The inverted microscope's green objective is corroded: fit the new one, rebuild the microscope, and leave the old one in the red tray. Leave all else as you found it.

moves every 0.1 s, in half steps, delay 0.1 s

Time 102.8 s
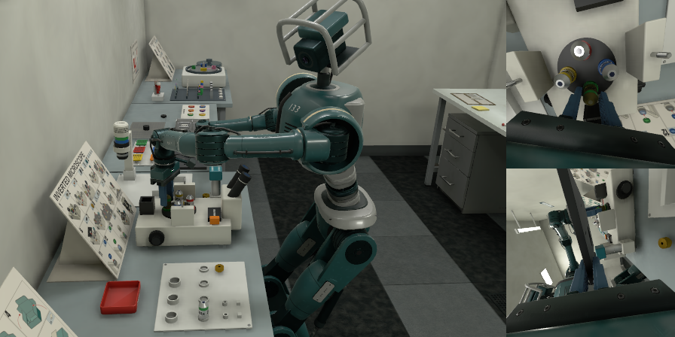C523 R460669686507500400500600500010e531657740 L440690612500600500465500406032e481617551

L503500500502500501482
hold
hold
L500498500
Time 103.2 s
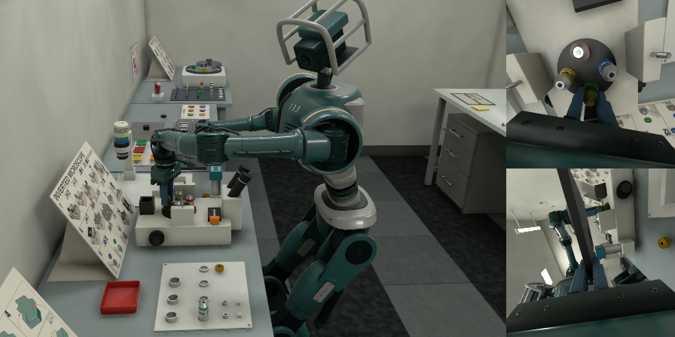C523 R460669686507500400500600500010e531657740 L440690612500600500465500407023e481617550

hold
L500494500
L500490500500492500500
L500488500500456500500e500488503
Re501506496 L500488500498416499500e499486504
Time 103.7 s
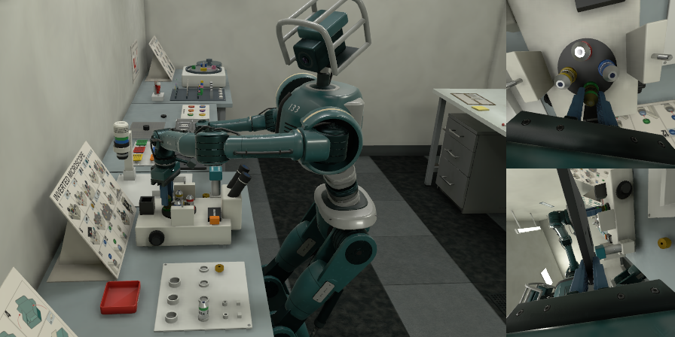C523 R460669686507500400500600500010e531657740 L440690612500600500478500402023e481616550

L500488500498398499500e500488503
L500488500500396500500e500490500
L500488500500396500500e500490500
Re501506496 L500488500498396499500e500492503
